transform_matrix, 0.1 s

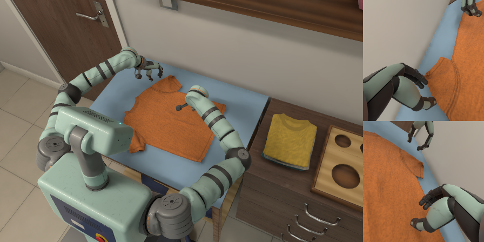R 618 -25 54, -1 0 -100, 83 56 -1, 31, tips 13 18 104, 18 61 105, 3 61 105. L 690 210 67, -1 0 -100, -86 51 1, 30, tips 12 -18 104, 18 -61 105, 4 -61 105. Base. Camera -55 -434 1125, 45 32 -83, 46 -88 -10
right matrix: -0.564 0.825 -0.013 0.618 0.825 0.564 -0.001 -0.025 0.007 -0.011 -1.000 0.054; gripper: 0.031; thumb: 0.013 0.018 0.104; index: 0.018 0.061 0.105; middle: 0.003 0.061 0.105
left matrix: -0.509 -0.861 -0.013 0.690 -0.861 0.509 0.001 0.210 0.006 0.012 -1.000 0.067; gripper: 0.030; thumb: 0.012 -0.018 0.104; index: 0.018 -0.061 0.105; middle: 0.004 -0.061 0.105
base: 0.000 0.000 0.000

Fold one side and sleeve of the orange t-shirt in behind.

right matrix: -0.460 0.888 -0.014 0.641 0.888 0.460 0.000 -0.051 0.007 -0.013 -1.000 0.054; thumb: 0.013 0.017 0.104
left matrix: -0.393 -0.919 -0.020 0.704 -0.920 0.393 0.006 0.187 0.002 0.021 -1.000 0.065; thumb: 0.013 -0.018 0.104
